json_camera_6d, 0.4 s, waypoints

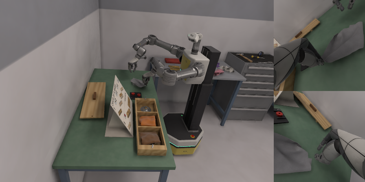R -48 -212 1827, -6 86 51, -87 20 -44, 5, tips 16 35 133, 17 66 134, 7 47 79, -11 43 70. L 86 -68 1690, -7 86 50, 99 1 12, 0, tips 17 -43 136, 18 -55 135, 7 -49 67, -11 -47 60. Base. Camera 866, 7 -86 -51
{"right": {"position": [-0.048, -0.212, 1.827], "rotation": [0.481, 0.471, -0.740, -0.874, 0.196, -0.444], "gripper": 0.005, "thumb": [0.016, 0.035, 0.133], "index": [0.017, 0.066, 0.134], "middle": [0.007, 0.047, 0.079], "ring": [-0.011, 0.043, 0.070]}, "left": {"position": [0.086, -0.068, 1.690], "rotation": [-0.098, -0.509, 0.855, 0.993, 0.011, 0.121], "gripper": 0.000, "thumb": [0.017, -0.043, 0.136], "index": [0.018, -0.055, 0.135], "middle": [0.007, -0.049, 0.067], "ring": [-0.011, -0.047, 0.060]}, "base": [0.000, 0.000, 0.000]}

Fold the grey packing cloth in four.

{"right": {"position": [-0.043, -0.170, 1.803], "rotation": [0.530, 0.463, -0.710, -0.845, 0.219, -0.487], "gripper": 0.014, "thumb": [0.015, 0.030, 0.134], "index": [0.016, 0.073, 0.135], "middle": [0.007, 0.047, 0.081], "ring": [-0.010, 0.043, 0.072]}, "left": {"position": [0.086, -0.068, 1.690], "rotation": [-0.099, -0.510, 0.855, 0.993, 0.011, 0.121], "gripper": 0.000, "thumb": [0.021, -0.077, 0.120], "index": [0.024, -0.025, 0.120], "middle": [0.007, -0.048, 0.068], "ring": [-0.011, -0.047, 0.060]}, "base": [0.000, 0.000, 0.000]}
